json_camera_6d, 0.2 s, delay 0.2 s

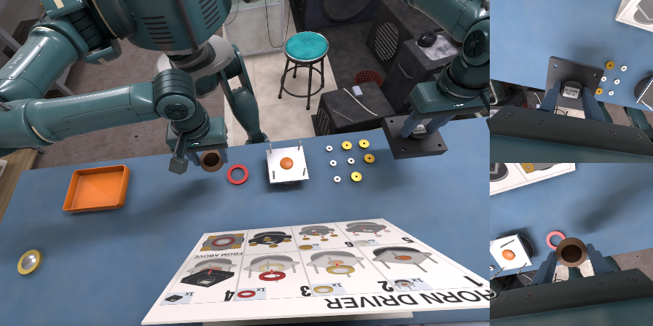R -79 -10 550, 13 45 88, -99 11 9, 57. L 365 -71 497, 13 44 89, -99 12 8, 41. Base. Camera 587, -13 -44 -89
{"right": {"position": [-0.079, -0.010, 0.550], "rotation": [0.056, 0.885, -0.463, -0.990, 0.111, 0.092], "gripper": 0.057}, "left": {"position": [0.365, -0.071, 0.497], "rotation": [0.066, 0.892, -0.447, -0.990, 0.115, 0.084], "gripper": 0.041}, "base": [0.000, 0.000, 0.000]}

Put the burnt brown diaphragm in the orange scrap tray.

{"right": {"position": [-0.203, 0.004, 0.561], "rotation": [0.057, 0.887, -0.459, -0.991, 0.107, 0.085], "gripper": 0.047}, "left": {"position": [0.364, -0.071, 0.497], "rotation": [0.066, 0.892, -0.447, -0.990, 0.116, 0.085], "gripper": 0.025}, "base": [0.000, 0.000, 0.000]}
